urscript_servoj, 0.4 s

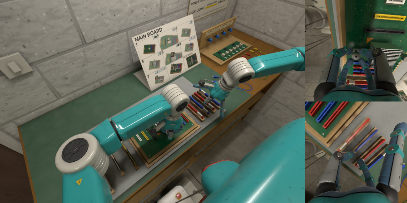R joints 49 81 -54 135 -106 72 -25, 369 -285 959, 24 14 -96, 6 -99 -13, 13, tips 0 -14 123, 95 0 110, 0 13 123, -90 0 114. L joints 81 11 -72 90 -101 92 143, 362 -58 944, 0 0 -100, 64 77 0, 25, tips 0 19 123, 20 0 123, 0 -19 123, -19 0 123. Torso joints 480. Base. Camera 158 162 1521, 51 -35 -79, -58 -81 -2
servoj([0.8575, 1.4083, -0.9386, 2.3597, -1.8542, 1.2506, -0.4372]) # right
rq_move(229) # right
set_thumb([0.000, -0.014, 0.123]) # right
set_index([0.095, 0.000, 0.110]) # right
set_middle([0.000, 0.013, 0.123]) # right
set_ring([-0.090, 0.000, 0.114]) # right
servoj([1.4148, 0.1963, -1.2529, 1.5780, -1.7678, 1.6021, 2.5027]) # left
rq_move(205) # left
set_thumb([0.000, 0.019, 0.123]) # left
set_index([0.020, 0.000, 0.123]) # left
set_middle([0.000, -0.019, 0.123]) # left
set_ring([-0.019, 0.000, 0.123]) # left
set_torso([0.480])
set_base([0.000, 0.000, 0.0000])

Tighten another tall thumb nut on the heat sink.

set_thumb([0.000, -0.013, 0.123]) # right
set_index([0.097, 0.000, 0.108]) # right
set_ring([-0.095, 0.000, 0.110]) # right
servoj([1.3884, 0.1882, -1.2367, 1.5733, -1.7903, 1.6197, 2.9133]) # left
rq_move(226) # left
set_thumb([0.000, 0.014, 0.123]) # left
set_index([0.013, 0.000, 0.123]) # left
set_middle([0.000, -0.012, 0.123]) # left
set_ring([-0.013, 0.000, 0.123]) # left
